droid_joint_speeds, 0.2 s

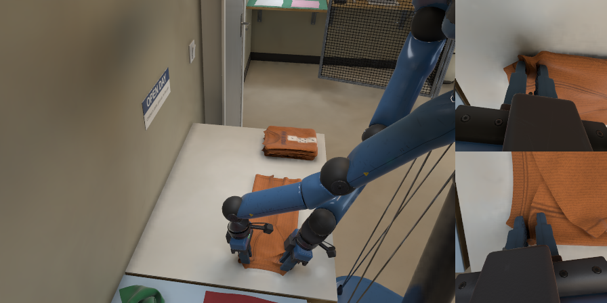R joints -57 25 45 -23 -60 57, 425 175 19, 39 -2 -92, 14 -99 8, 17. L joints -4 36 28 5 -74 -4, 551 167 17, -17 -7 -98, -9 -99 9, 16. Torso joints 817. Base. Camera 467 1012 1023, 14 -81 -57, -98 -17 0

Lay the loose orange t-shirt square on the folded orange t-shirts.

[-0.01, -0.02, 0.02, -0.04, -0.01, 0.02, 0.87, 0.01, -0.01, 0.00, 0.04, 0.01, -0.03, 0.87, 0.000, 0.000, 0.000, 0.00]
